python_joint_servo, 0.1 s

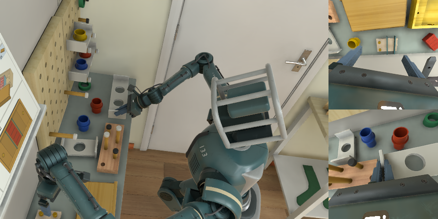R joints 92 62 -109 121 34 -43 -112, 524 -207 84, 72 24 -65, 31 -95 -1, 8. L joints 114 50 -101 80 104 -101 29, 511 328 243, 0 0 -100, 0 100 0, 110. Torso joints 250. Base. Camera 228 693 1133, 6 -69 -72, -94 -28 18
right.servo_j([1.599, 1.087, -1.909, 2.110, 0.596, -0.758, -1.953])
right.gripper.move(0.008)
left.servo_j([1.995, 0.880, -1.755, 1.394, 1.811, -1.761, 0.512])
left.gripper.move(0.110)
torso.move(0.250)
base.move(0.000, 0.000, 0.000)

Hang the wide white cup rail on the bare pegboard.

right.servo_j([1.648, 1.007, -1.874, 2.115, 0.651, -0.856, -1.936])
right.gripper.move(0.000)
left.servo_j([1.995, 0.881, -1.755, 1.395, 1.811, -1.760, 0.512])
